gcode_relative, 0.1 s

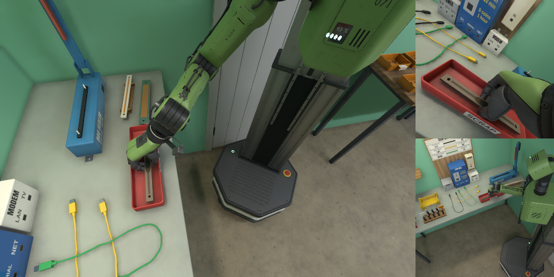R 434 -367 840, -1 2 -100, 62 -79 -2, 16, tips 15 31 124, 23 63 126, 6 62 126, -11 43 56. Base. Camera 616 -103 1419, -51 -20 -84, -41 91 4

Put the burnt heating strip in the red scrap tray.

G91 G1 X0.1 Y0.3 Z0.1 A0.0 B0.0 C0.0 S22.9
M100 (thumb) 0.0 -1.4 0.1
M100 (index) 0.1 1.5 0.2
M100 (middle) -0.1 1.1 0.1
